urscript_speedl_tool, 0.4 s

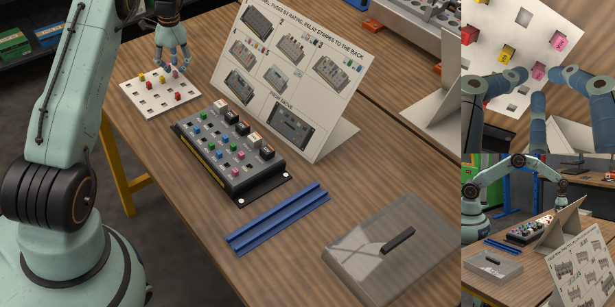R -168 808 1046, 0 100 0, 81 0 58, 25, tips 0 -21 147, 18 10 146, -18 10 147. Base. Camera 861, 0 76 66, 100 0 0

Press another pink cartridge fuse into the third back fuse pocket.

speedl(in_tool([0.001, 0.002, 0.027, -0.01, 0.01, -0.07]), a=5)
rq_move(209)
set_thumb([0.000, 0.000, 0.000])
set_index([0.000, 0.000, 0.000])
set_middle([0.000, 0.000, 0.000])
set_base([0.000, 0.000, 0.000])
